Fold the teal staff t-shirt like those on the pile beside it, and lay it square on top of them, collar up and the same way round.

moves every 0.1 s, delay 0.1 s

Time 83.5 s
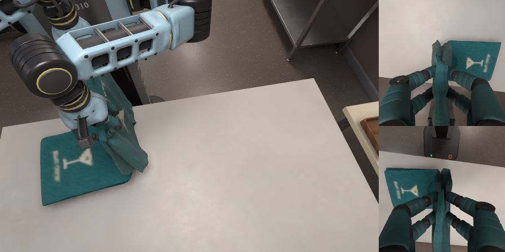C565 R430615351500600500595501531006t519490628i519512628m481510628r481486629e362577322 L446615302500600500405500469004t518508629i519488628m481488628r481508627e497581354

R513499507500494500500 L523499510500494500500 B500499478
R513499507500494499500 L523499510501494500500 B500499477
R513499507500494499500 L524499511501494500500 B500499476
R514500507500493499500 L525499511501494500500 B500499475
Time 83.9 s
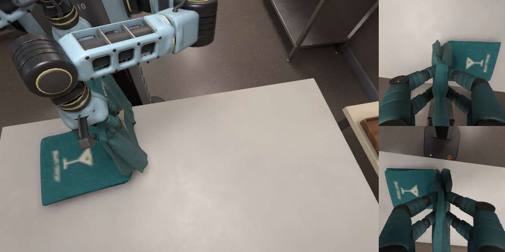C565 R430615351499600500595501530006t519490628i519512628m481510628r481486629e360577325 L446614301500600500405500469004t518508629i519488628m481488628r481508627e499581352

R515500507500493500500 L526500511500493499500 B500499475
R515500507500493500500 L526500511500493499500 B500499475
R515499507500493500500 L526499511500493500500 B500499476
R514499507500493500500 L525499511500493500500 B500500476
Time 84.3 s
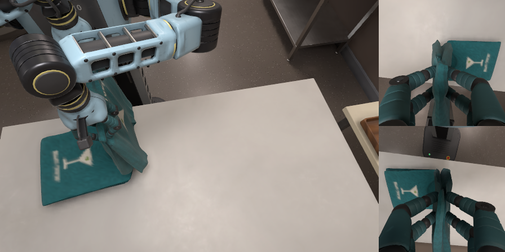C565 R429615351500600500595500530006t519490628i519512628m481510628r481486629e359577329 L445615301500600500405500470004t518508629i519488628m481488628r481508627e501582349

R514499507499494500500 L525499511500494500500 B500500476
R514500507499494500500 L525499510500494500500 B500499476
R513500507499494500500 L523499510501494500500 B500499478
R511500506500494499500 L521499509501494499500 B500499479
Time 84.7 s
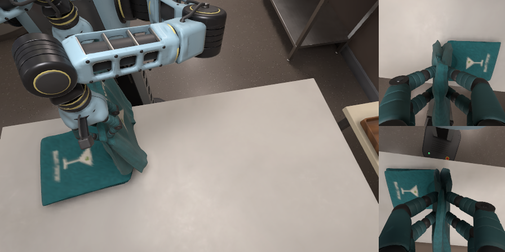C565 R430615351499600500595501530006t519490628i519512628m481510628r481486629e358577334 L446615302499600500405499470004t518508629i519488628m481488628r481508627e503584346

R511499506500494499500 L520499509501494499500 B500500480
R510499506500495499500 L520499508500495499500 B500500481
R510499505500495500500 L518499508500495500500 B500500483
R509499505500496500500 L517499508500496500500 B500499485
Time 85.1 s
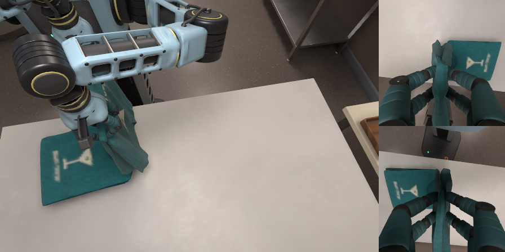C565 R430615351500600500595500531006t519490628i519512628m481510628r481486629e357577337 L446615301500600500405500469004t518508629i519488628m481488628r481508627e504585344

R508500505500496500500 L514499507500496500500 B500499487
R506500504500497500500 L511499506500497500500 B500499488
R505500504500497500500 L509499505500497500500 B500500490
R504499503e504497502 L508499504 B500500493
